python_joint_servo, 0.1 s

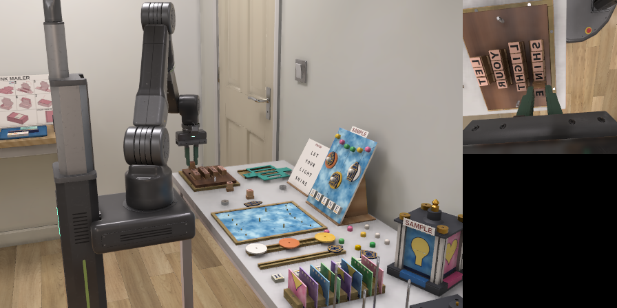R joints -65 39 104 0 37 -25, 294 346 66, 0 0 -100, -100 1 0, 19. Torso joints 463. Base. Camera -217 -1478 653, 33 90 -28, 94 -35 -1
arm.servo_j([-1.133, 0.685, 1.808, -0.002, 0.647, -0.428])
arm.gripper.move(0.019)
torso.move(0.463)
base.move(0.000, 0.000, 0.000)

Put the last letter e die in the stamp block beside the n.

arm.servo_j([-1.133, 0.707, 1.815, -0.002, 0.616, -0.427])
arm.gripper.move(0.000)
